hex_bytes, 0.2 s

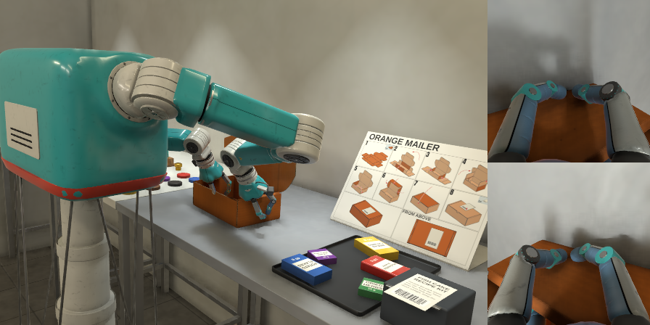R 75 420 1230, 40 88 27, -91 36 19, 11, tips 0 -12 120, 12 0 121, 0 12 120, -12 0 120. L -64 426 1431, 35 88 31, 10 -37 93, 23, tips 0 15 121, 13 0 120, 0 -21 120, -20 0 123. Base. Camera 448, 1 21 98, 100 -4 0

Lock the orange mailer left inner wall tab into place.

800800800800800800FF5800800800800800800800800800800800800800800800800800800B4E80083681A8528008198007A381B7CA80080C800800800
